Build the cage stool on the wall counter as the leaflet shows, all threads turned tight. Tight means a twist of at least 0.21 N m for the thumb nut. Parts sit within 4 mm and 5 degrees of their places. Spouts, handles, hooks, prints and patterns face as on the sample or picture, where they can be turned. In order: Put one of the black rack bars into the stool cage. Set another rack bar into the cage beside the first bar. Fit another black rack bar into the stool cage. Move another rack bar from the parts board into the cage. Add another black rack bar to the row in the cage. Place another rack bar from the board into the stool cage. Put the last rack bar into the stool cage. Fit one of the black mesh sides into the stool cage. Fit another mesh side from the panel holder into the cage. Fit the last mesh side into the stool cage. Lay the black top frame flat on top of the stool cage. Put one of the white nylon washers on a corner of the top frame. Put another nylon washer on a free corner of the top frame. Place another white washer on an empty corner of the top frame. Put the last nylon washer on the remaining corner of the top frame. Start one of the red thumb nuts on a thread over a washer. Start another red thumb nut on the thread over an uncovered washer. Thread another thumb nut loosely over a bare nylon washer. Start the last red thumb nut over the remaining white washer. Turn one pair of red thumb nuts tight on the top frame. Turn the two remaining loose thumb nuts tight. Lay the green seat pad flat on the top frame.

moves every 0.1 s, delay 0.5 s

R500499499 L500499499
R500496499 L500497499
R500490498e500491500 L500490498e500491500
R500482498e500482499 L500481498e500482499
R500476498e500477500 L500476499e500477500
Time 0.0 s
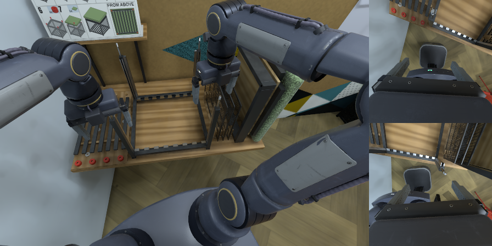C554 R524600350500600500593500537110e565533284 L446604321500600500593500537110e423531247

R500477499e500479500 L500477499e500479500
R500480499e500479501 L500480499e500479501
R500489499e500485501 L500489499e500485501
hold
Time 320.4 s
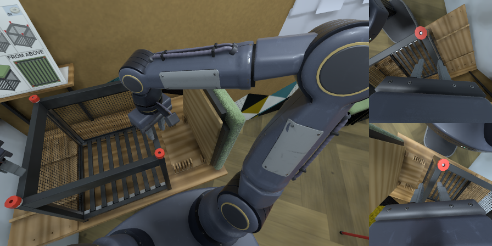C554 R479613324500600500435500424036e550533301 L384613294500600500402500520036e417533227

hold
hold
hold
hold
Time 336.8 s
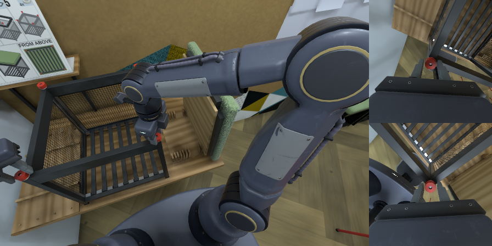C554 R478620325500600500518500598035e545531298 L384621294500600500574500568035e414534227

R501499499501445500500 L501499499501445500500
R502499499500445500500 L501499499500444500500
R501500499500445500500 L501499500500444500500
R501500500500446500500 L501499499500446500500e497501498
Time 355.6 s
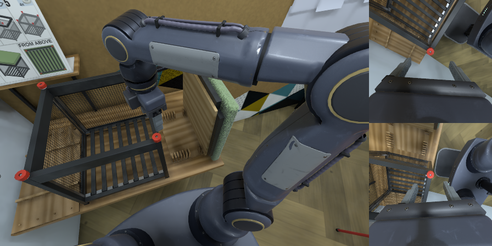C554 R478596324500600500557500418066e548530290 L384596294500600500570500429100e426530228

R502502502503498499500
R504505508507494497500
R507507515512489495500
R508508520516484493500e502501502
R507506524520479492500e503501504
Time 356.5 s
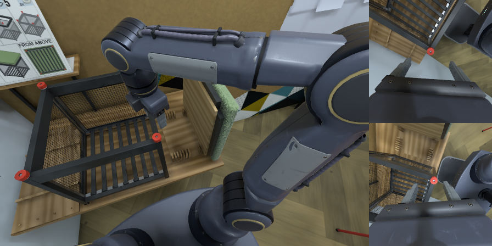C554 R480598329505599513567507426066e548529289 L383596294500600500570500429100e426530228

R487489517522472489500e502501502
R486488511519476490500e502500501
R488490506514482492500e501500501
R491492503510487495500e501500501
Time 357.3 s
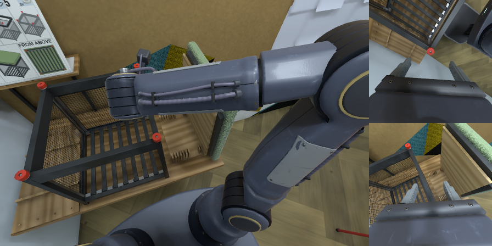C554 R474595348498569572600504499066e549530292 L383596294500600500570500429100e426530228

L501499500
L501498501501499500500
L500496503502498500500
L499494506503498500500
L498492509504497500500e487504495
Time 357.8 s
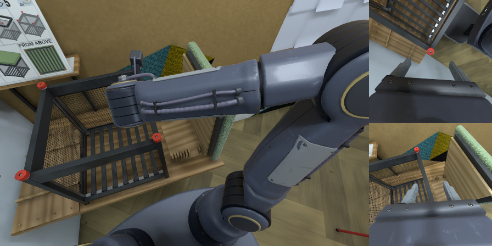C554 R472593349494565576600500508066e549530292 L383596294500600500570500429100e426530228

L497491512505496500500
L497490515506495499500
L497489517506495498500
L497488520507494498500e479508500
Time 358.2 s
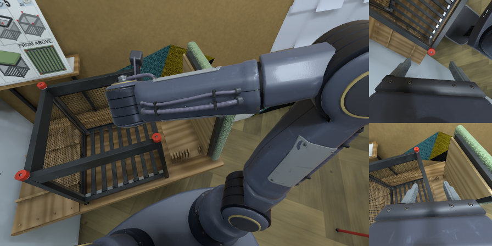C554 R472594349494565576600500509066e549530292 L383595295500600502571501430100e425530228

L497489522507493497500e479508503
L498489526507493496500e477509507
L499490529506492496500e475510511
L501492532506491495500e476511515
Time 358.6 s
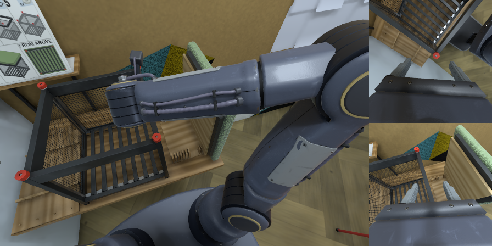C554 R472594349494565576600500508066e549530292 L382591301501600509576505435100e419532226

L504493536505491494500e476512520
L507495538504491494500e478513525
L510496541503491494500e481512530
L515498544502490494500e485512535
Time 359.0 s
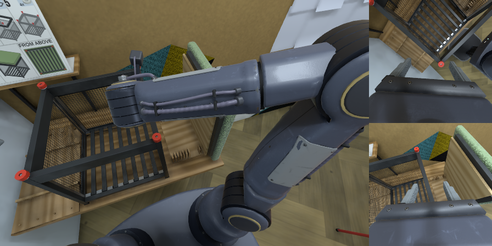C554 R472593349494565576600500508066e549530292 L380587311505598519582507443100e409536228

L520501546501490494500e490512539
L525503547500490494500e494512543
L531504547499491495500e500511545
L536505547498491496500e507510547
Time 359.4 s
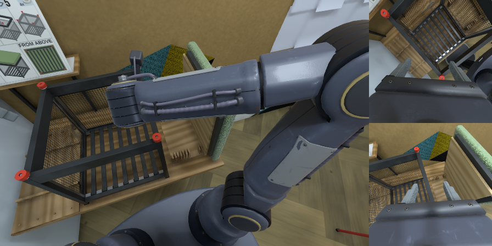C554 R472593349494565576600500508066e549530292 L382584327510596526590503456100e399541236

L541506546498491497500
L546506544498491498500
L549506539498491500500
L553506537497491501500
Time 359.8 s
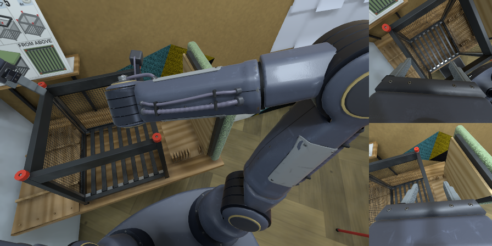C554 R472593348494565576600500508066e550530292 L391585347515595528595494469100e394547253

L554507533498492502500
L554507528499493502500
L553505523499493502500
L552504519500493503500
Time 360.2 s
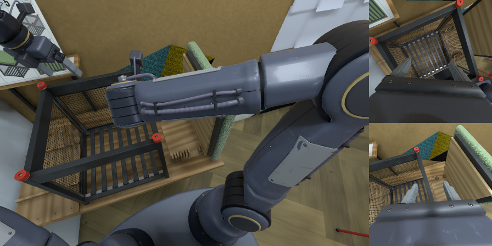C554 R472593348494565576600500508066e550530292 L408588367515595526598489482100e399551273

L549504515501494504500
L544503511501495503500
L540503509501496503500
L536502507502496503500
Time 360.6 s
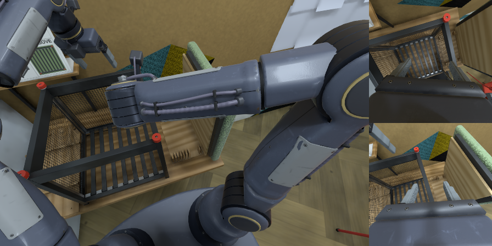C554 R472593348494565576600500508066e549530292 L431591380510596524599491495100e413554289

L530501504502497502500
L523500502501497502500
L517501501
L511500500501499501500
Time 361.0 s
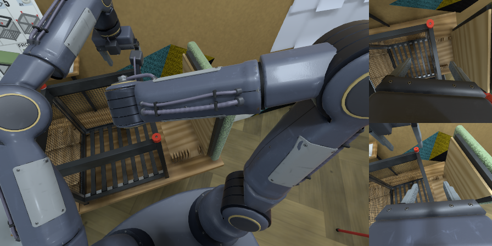C554 R472593348494565576600500508066e549530292 L451593386503597525600496503100e428556298

hold
L500499498
hold
hold
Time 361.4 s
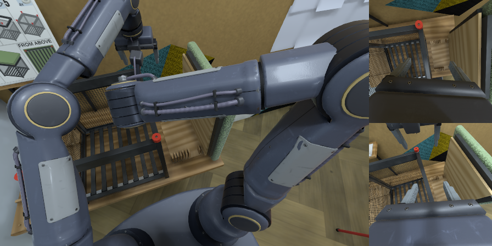C554 R472593348494565576600500508066e549530292 L463594389498596527600500508100e438558301

hold
hold
hold
L499499498
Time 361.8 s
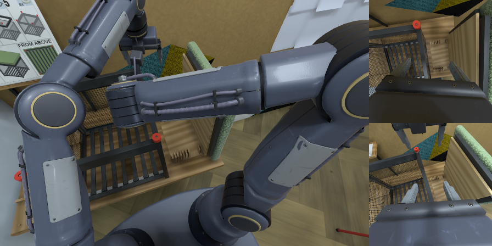C554 R472593348493565576600500508066e549530292 L465594389497596528600500509100e441558302

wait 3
B500499500
B499493502
B498483506
B496472510
B495463513
B493454517
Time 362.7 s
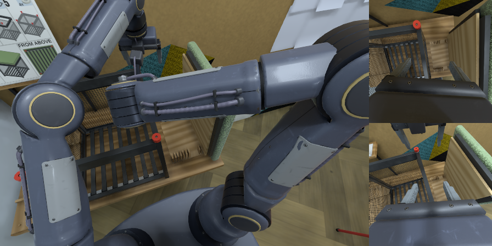C554 R472593348493565576600500508066e549530291 L465594389497596528600500509100e440558301

B493446520
B492440521
B492435523
B491432524
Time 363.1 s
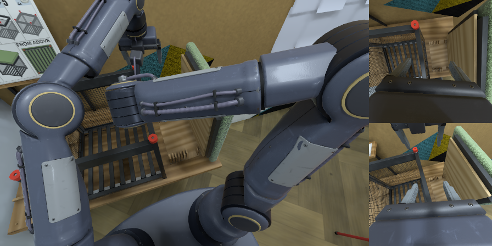C554 R473593348494565576600500508066e550530292 L465594389498596528600500508100e441558301

B491433524
B491432524
B492434524
B493440521
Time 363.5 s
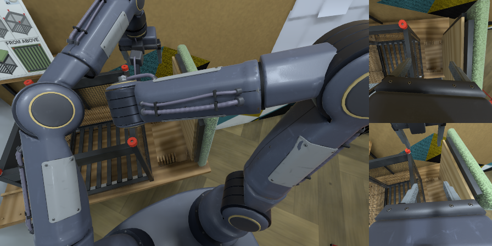C554 R472593348494565576600500508066e550530292 L465594389498596528600500508100e441558302

B493445519
B493451517
R500499498 B494460514
B496470511
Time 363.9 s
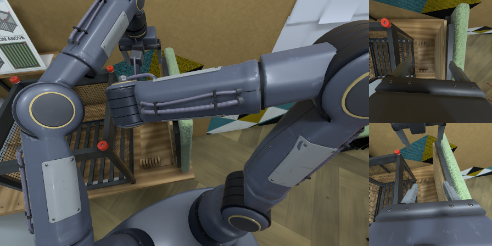C554 R472593348494565576600500508066e549530292 L465594389497596528600500509100e440558302

B497480508
B499491503
hold
L499499498
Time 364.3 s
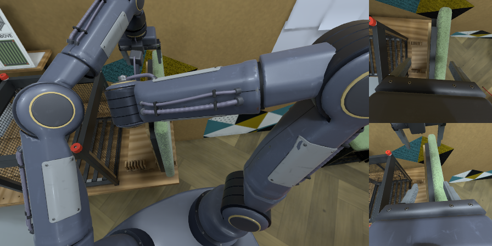C554 R472593348493565576600500508066e549530291 L464594389497596527600500509100e440558301

hold
hold
hold
hold
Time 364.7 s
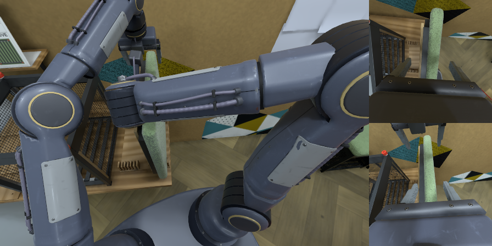C554 R472593348493565576600500509066e548530291 L464594389497596527600500509100e439558301

hold
R499503500 L498509499
R498508502 L497519500
R497512503 L497525501
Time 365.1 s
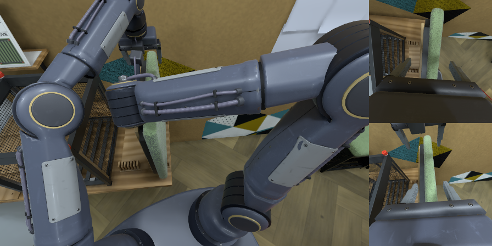C554 R472593348493565576600500508066e549530291 L465594389497596528600500509100e440558301

R498514504 L499527501
R499515504 L500530500
R499515504 L500530500
R500515504 L499530500
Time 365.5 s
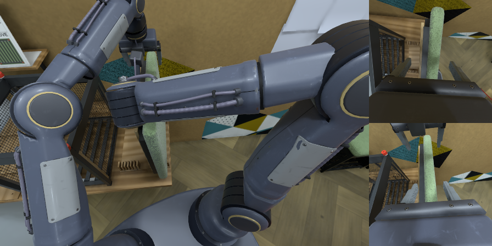C554 R472594349493565576600500508066e549530292 L464597389497596527600500508100e439558301

R499514504 L500528500
R500511502 L500525500
R500508501 L500521500
R500504500 L500511499
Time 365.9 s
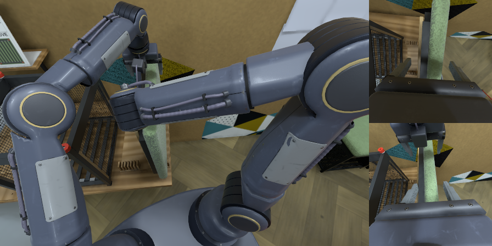C554 R471601351494565576600500508066e546530293 L464609390497596528600500508100e436559301

hold
R500499499
L500499499
hold
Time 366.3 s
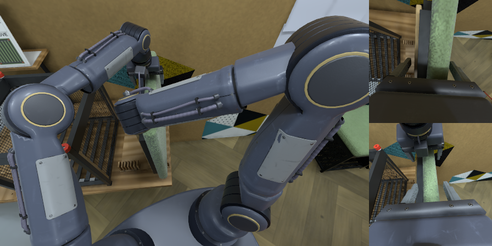C554 R471606353494565576600500508066e542530295 L464621390497596528600500509100e433560302

hold
hold
R499499499
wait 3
R500499498501499500463 L500499498500500500461
hold
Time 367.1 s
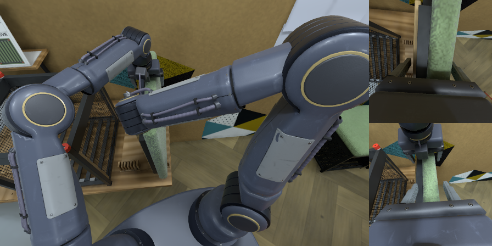C554 R471607353494565576600500508066e542530295 L464623390497596527600500509100e433561303

R500499499500500500500
hold
R500500499
hold
hold
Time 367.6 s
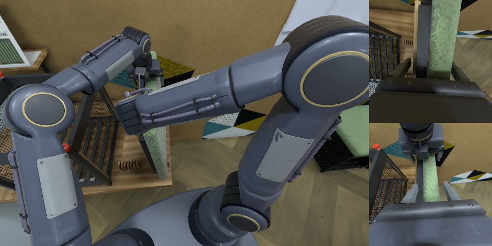C554 R471607353493564576600500509066e542530295 L464623390497596527600500508100e433561303

hold
hold
hold
R500494499 L501493499
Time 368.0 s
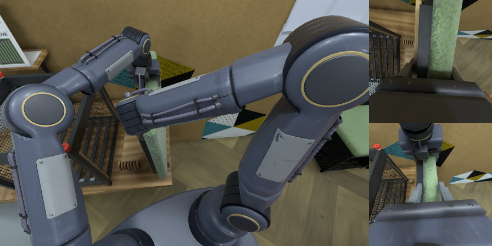C554 R471607353493564576600500509044e542530295 L463623390497596527600500509076e433561303

R500486499 L501486499
R500475499 L501474499
R500468497 L500466498
R498464495502499499500 L498461496502499498500
R494464492503497497500 L493461493503497496500
R486462484505494493500 L484460486505494492500e477483480
R479465476506492489500 L476459477506492488500
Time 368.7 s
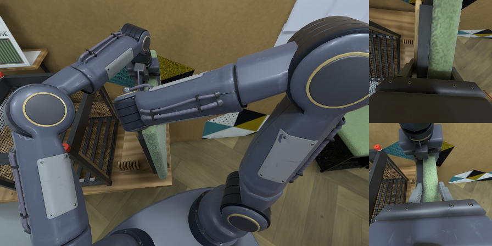C555 R471604353494565575600500509044e543530294 L464620390498597526600500508076e433561302

R473468471507490487500 L468461472507490486500
R474473471508490487500 L468466472507490487500
R475475472508489487500 L468469472507489486500
R476477473508489488500 L468471473507489486500
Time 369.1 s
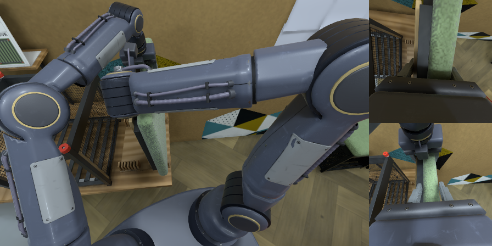C554 R470590351494564577599496511044e547530292 L462605388501596528599496511076e434557300

R476479474509488488500 L468472473508489487500
R477480474510488488500 L468472473509489487500
R477481474510488488500 L467473473509489487500
R477481475511488488500 L467473473510489487500
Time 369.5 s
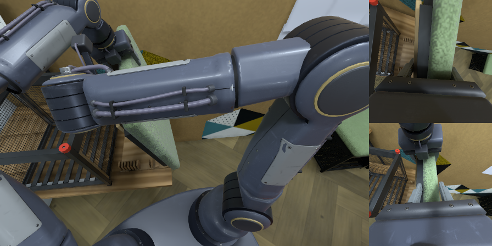C554 R459577340496557582594474523044e540530292 L450591378516591539594474523076e418547283

R478482477511488489500 L467474474510488488500
R479483478511487490500 L468475475510488488500
R480484480511487490500 L468476475511488489500
R480486481512487490500 L468477476512488489500
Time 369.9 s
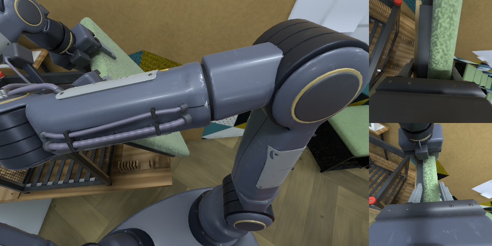C554 R449569330493548587582453533044e531529290 L436580367524581553582454533076e408540262

R480487482512487491500 L467478476512488490500
R481489484512487492500 L468480477512487491500
R482492487512486493500 L468483478512487492500
R482495489512486493500 L468487479512486492500
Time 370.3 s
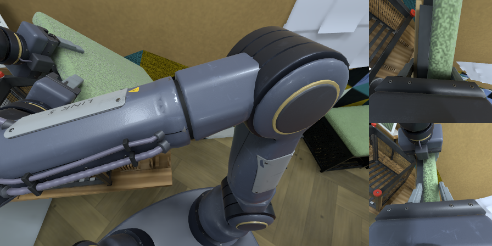C554 R439562321484538591566436538044e525530287 L421571357527568568567436538076e409536241

R481501491512486494500 L467493479512486493500
R479506491512486494500 L465498478512486493500
R475510490512486494500 L462504475511486494500
R472513488511486494500 L459509472511486493500e512498496
